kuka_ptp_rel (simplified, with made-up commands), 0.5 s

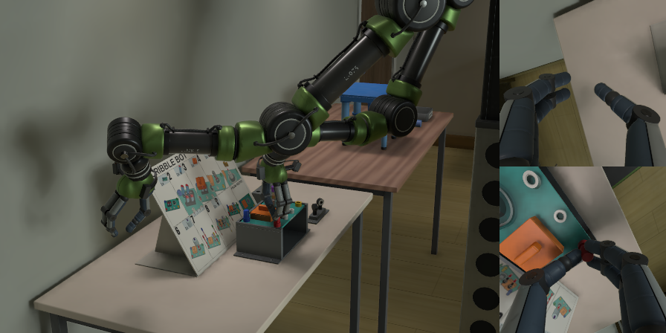R joints -56 23 75 -34 -94 -98, 414 192 884, -9 5 -99, -86 49 10, 2, tips 0 -8 144, 12 11 146, -12 11 146. L joints 36 41 56 28 -110 32, 638 552 953, 37 11 -92, -33 -91 -24, 30, tips 0 24 145, 12 -23 147, -12 -23 146. Torso joints 694. Base. Camera -260 1708 1579, 42 -85 -32, -90 -43 -2

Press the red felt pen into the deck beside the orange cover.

R: PTP_REL {A1 0.03, A2 0.29, A3 -2.17, A4 0.08, A5 1.50, A6 0.98}
R: GRIP(0.0)
L: PTP_REL {A1 0.01, A2 0.39, A3 -0.87, A4 -0.06, A5 0.34, A6 -0.20}
L: GRIP(29.7)
